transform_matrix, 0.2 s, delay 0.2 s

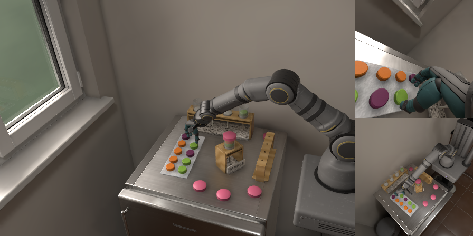R 623 -99 57, 0 0 -100, 81 -59 0, 46, tips 13 10 105, 18 68 105, 4 68 105. Base. Camera 177 933 906, 37 -75 -55, -92 -39 -8
matrix: 0.589 0.808 0.002 0.623 0.808 -0.589 -0.002 -0.099 0.000 0.003 -1.000 0.057; gripper: 0.046; thumb: 0.013 0.010 0.105; index: 0.018 0.068 0.105; middle: 0.004 0.068 0.105
base: 0.000 0.000 0.000

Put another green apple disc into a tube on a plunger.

matrix: 0.582 0.813 -0.005 0.622 0.813 -0.582 0.003 -0.098 0.000 -0.006 -1.000 0.033
